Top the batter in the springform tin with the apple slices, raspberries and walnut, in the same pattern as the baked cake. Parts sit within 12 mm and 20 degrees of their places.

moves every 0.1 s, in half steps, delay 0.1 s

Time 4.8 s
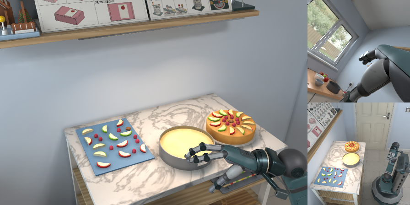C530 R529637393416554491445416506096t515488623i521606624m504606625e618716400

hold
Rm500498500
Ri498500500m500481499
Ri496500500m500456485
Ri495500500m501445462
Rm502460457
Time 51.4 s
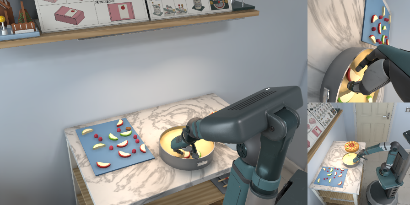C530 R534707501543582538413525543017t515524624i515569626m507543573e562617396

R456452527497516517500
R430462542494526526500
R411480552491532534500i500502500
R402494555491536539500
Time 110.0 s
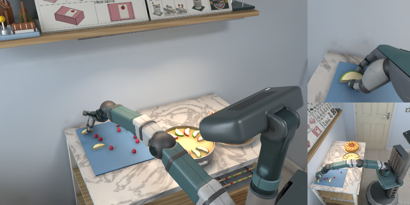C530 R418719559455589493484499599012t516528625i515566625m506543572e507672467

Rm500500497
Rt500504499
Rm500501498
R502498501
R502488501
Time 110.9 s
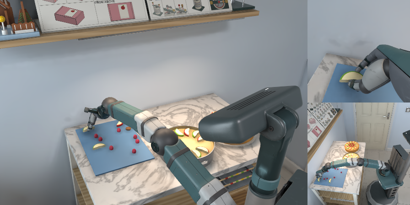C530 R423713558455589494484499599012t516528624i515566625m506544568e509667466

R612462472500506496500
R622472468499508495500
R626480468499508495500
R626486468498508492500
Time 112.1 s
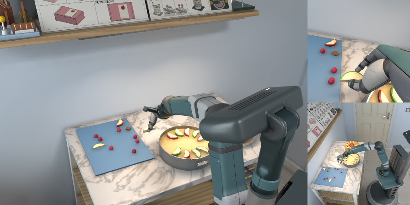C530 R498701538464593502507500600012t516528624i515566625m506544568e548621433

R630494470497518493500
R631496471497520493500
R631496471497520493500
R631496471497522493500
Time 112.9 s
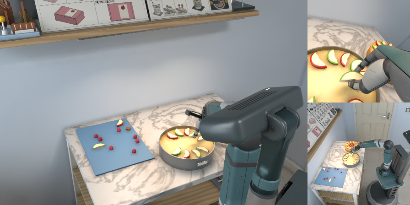C530 R549699525472596507535503594012t516528624i515566625m506544568e559616412

R557504490499510497500
R532502498
R513500501498502499500
hold
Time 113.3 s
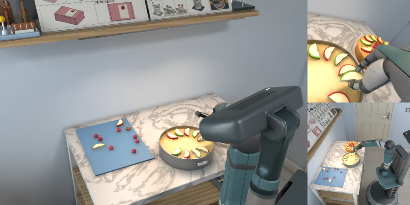C530 R559700523474596509541503591012t516528624i515566625m506544568e559616409

hold
hold
hold
R501516498
R501532498t499504499
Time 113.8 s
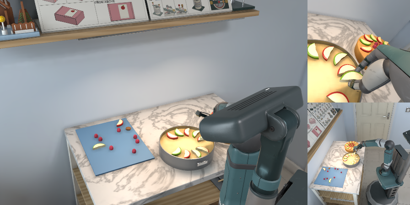C530 R559700523474596508541503591012t516528624i515566625m506544568e559616409

R501538498
R502534501
R501526498
R500516500t500503499
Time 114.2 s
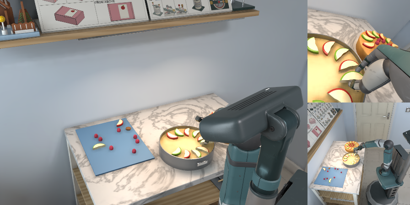C530 R560707523474596508541503591012t515528624i515566625m506544568e559616412

R500508500t500501500i500499500
Rt500499500i500501500
Rt500497500i500503500
Rt500496500i500504500
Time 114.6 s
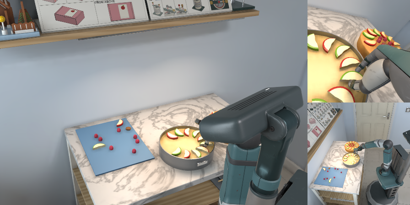C530 R560709523474596508541503591013t515527624i515566626m506544568e559617413

Rt500497500
Rm500500502
Rm500499504
hold
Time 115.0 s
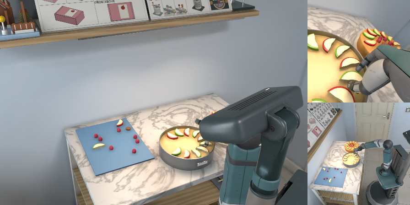C530 R560709523474596508541503591018t515524624i515570626m506544569e559617413

Rm500499503
Rm500500502
Rm500501502
hold
R500496500
R500486500
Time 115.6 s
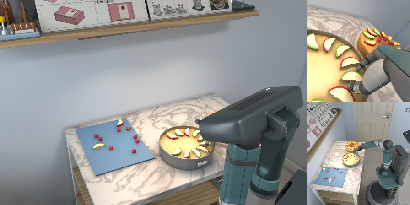C530 R560709523474596508541503591018t515524624i515570626m506544574e559617413

R493472500500498500500
R464458502501488498500
R430454505500478496500
R396466506499468495500
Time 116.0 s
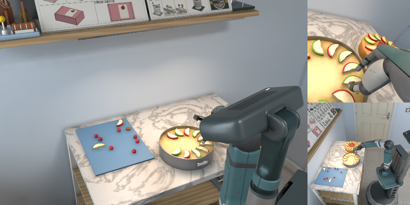C530 R555703523475597507536502593018t515524624i515570626m506544574e559616411

R374480509500462493500
R360494508501458494500
R356500507501458494500
R354504506501460494500t500499500
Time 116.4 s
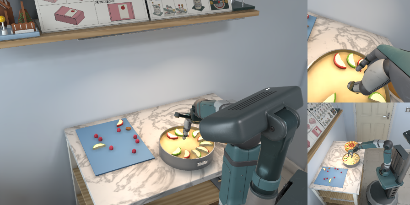C530 R530699524479598501509501600018t515524624i515570626m506544574e558617413

R353508505501460494500
R354510503503462495500
R354512503503462495500
R354512503503464495500
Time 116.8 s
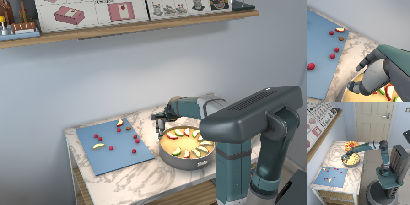C530 R502700526485599496481500598019t515523624i515570626m506544574e552618422

R354514503505466496500
R356516503505468496500
R356516503505468496500
R356518503505470496500
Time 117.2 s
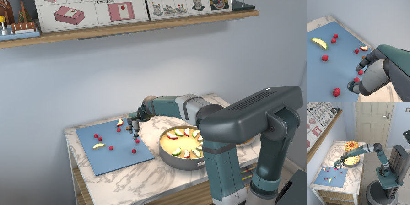C530 R473703527490599496457500590019t515523624i515570626m506544574e542623433

R359520502505470496500
R366520502505474496500
R380520503505478496500
R413516502504484498500
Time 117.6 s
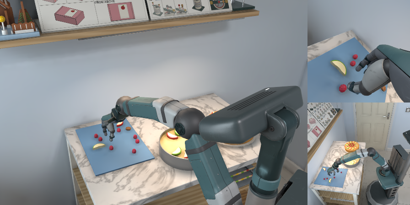C530 R446707528495600497440500580019t515523624i515570626m506544574e527632443

R444514499503490499500
R473506498
hold
R498500499
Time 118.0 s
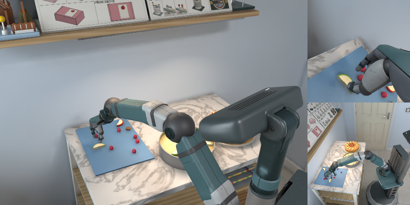C530 R435709529496600498435499576019t515523624i515570626m506544574e519639447

hold
R500504500
R500518500
R500534500
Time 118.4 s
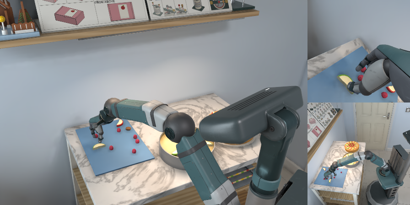C530 R435709528496600498435499576019t515523624i515570626m506544574e519639447

R500542500
R500540500
R500528500
R500516500
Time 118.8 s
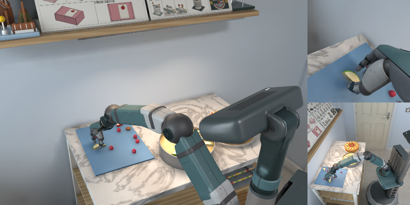C530 R435718528496600498435499576019t515523624i515570626m506544574e518640449

R500506500
hold
hold
Rt501505500i500494500
R500502500
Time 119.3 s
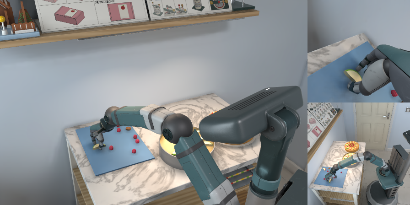C530 R435719528496600498435499576019t515523624i515570626m506544574e518641449

Ri500494500
Rt500504500i500495500
Rt500499500i500498499
Rt500503499i500495498m500500499
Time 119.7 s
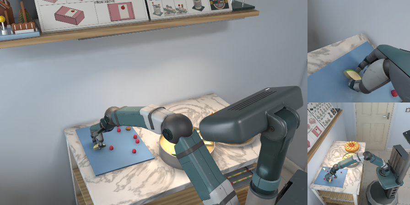C530 R435719528496600498435499576012t515528624i515565626m506544574e518641449

Rm500500497
Rt500505499
Rm500500497
Rm500500497
hold
R502492501
